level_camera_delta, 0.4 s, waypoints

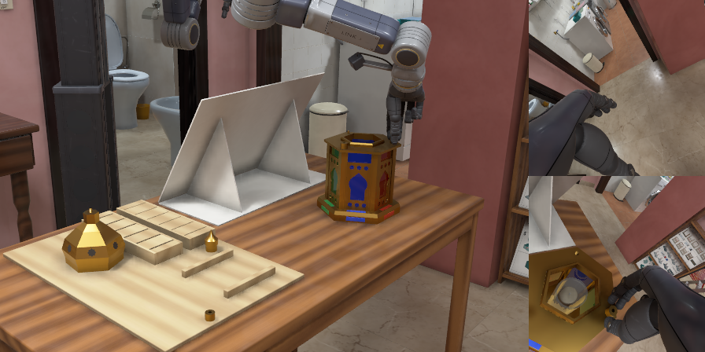R 281 376 1352, 0 100 0, 18 0 98, 17, tips 15 30 125, 23 63 126, 6 63 126, -10 40 66, -21 40 59. L -97 198 2167, 0 100 0, -48 0 -88, 96, tips 15 12 123, 21 -106 124, 4 -106 125, -13 -107 122, -28 -104 102. Base. Camera 553, 0 33 94, 100 -1 0

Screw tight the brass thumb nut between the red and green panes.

R500500500500500500483t500505500i500493500m500491500r500500499l500500500 L500500500
